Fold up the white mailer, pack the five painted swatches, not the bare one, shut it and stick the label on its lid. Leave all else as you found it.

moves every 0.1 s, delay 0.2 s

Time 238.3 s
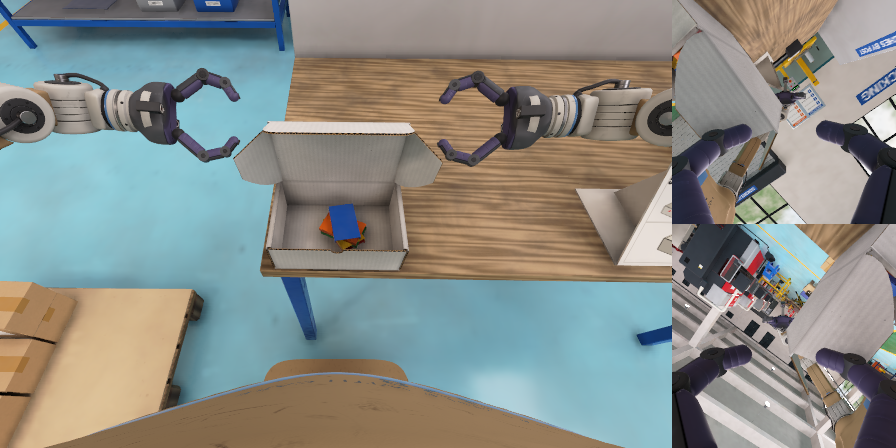C558 R542580346403516515499564423055t500464634i500535635e625554277 L461580348598516511502436577055t500536635i500464635e379550282 E500557

R491496484515500500500 L509495483516500500500
R489498482509500500500 L512498480509500499500
R484500479 L515500478503500499500
R480501480502499500500 L519502480502501501500
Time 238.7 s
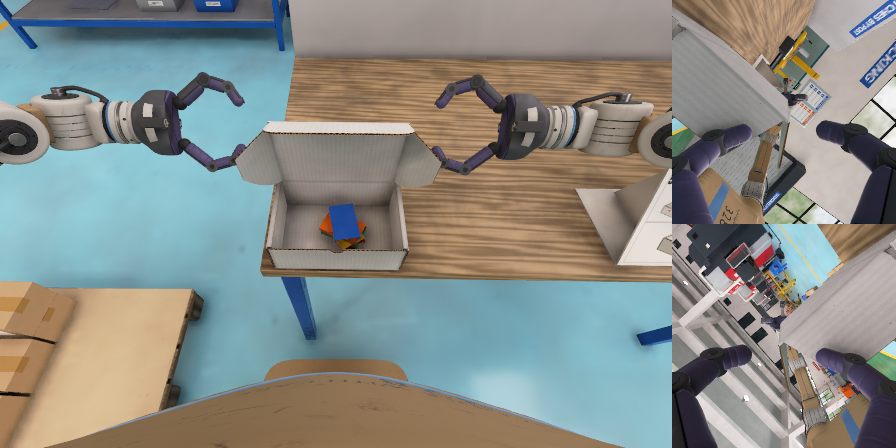C558 R537579339403514518499577436055t500464634i500535635e628555272 L466579340598513514501423564055t500536635i500465635e375551277 E500557

R476502484503498498500 L523502484503502502500
R474503490503496495500 L526503488503504505500
R474503494503494493500 L526503492503505507500i500499501
R483501497502496495500i500502501 L517501496502504505500
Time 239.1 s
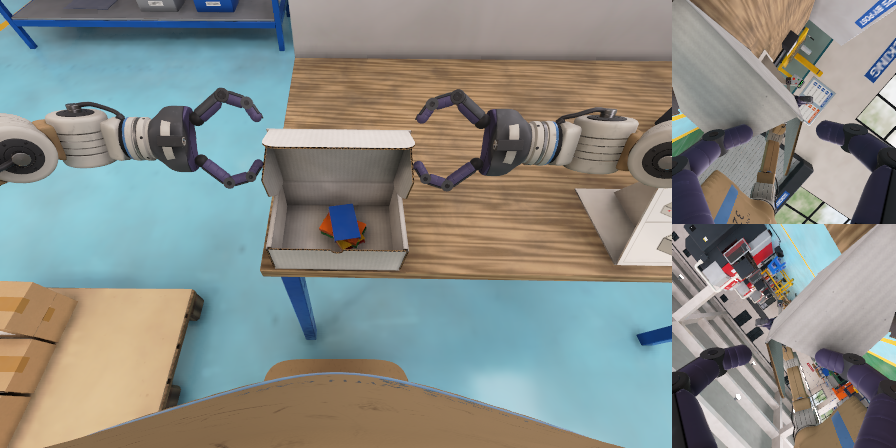C558 R527580334403518514506579439054t500464634i500534634e627557273 L476580335598518511508421561054t500536635i500466634e376552278 E500557

R494500498
hold
Ri500502501 Li500499501
R500499498501500500500 L500499499501500500500i500499501
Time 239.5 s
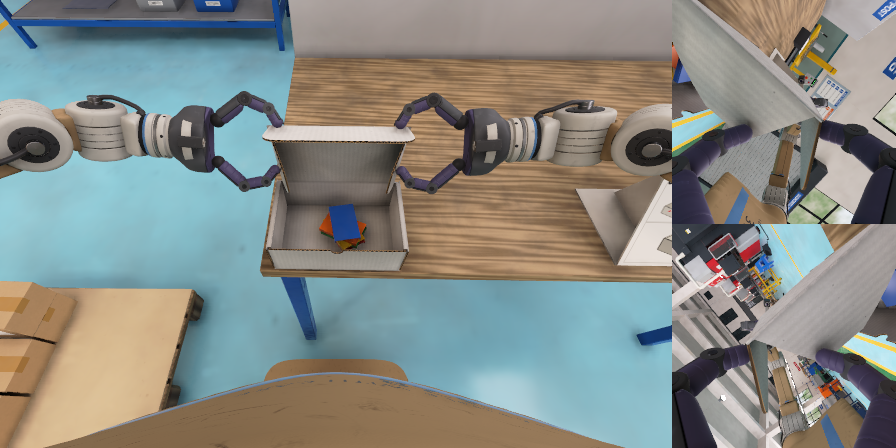C558 R524581333403521512510579440055t500464635i500535635e625556276 L479581334597521509512421560055t500536635i500465635e378551280 E500557

R499502496504500500500i500501501 L500502496504500500500
R498506492507500500500 L501506491507500500500i500499501
R498508486512500500500 L501509486511500499500e495503493
R498510482516500500500 L500510482515499499500t500498499
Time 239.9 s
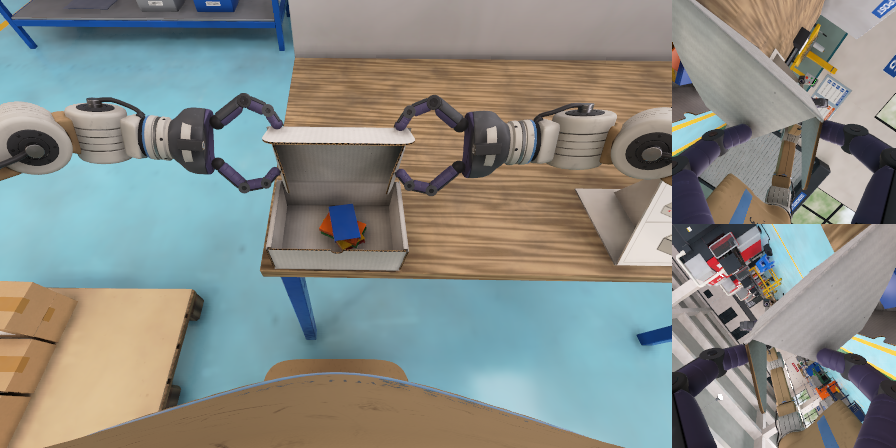C558 R524582332403520513510583444056t500463635i500536635e626557275 L479582333597521510512418555057t500537635i500464636e377551279 E500557

R499511481517500500500 L500511481518499500500t500497499
R499512482517500500500 L500513482518500500500
R499513483518500500500t500502501 L500514483518500499500t500496500
R500515483518500500500 L500515483518500499500
